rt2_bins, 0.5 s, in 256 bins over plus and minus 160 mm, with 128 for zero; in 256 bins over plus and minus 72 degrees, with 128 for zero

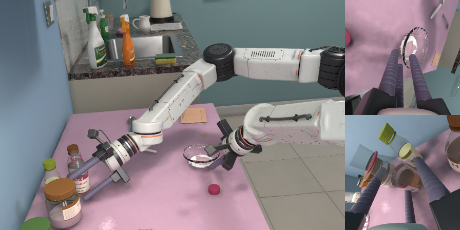R 896 -241 50, 91 23 -34, 24 -97 0, 75. L 500 -217 35, 25 -66 -71, 26 -66 70, 30. Camera 907 662 615, -28 -87 -40, -94 33 -6

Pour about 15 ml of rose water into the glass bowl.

0 129 128 127 128 128 128 102 128 127 127 128 128 128 211
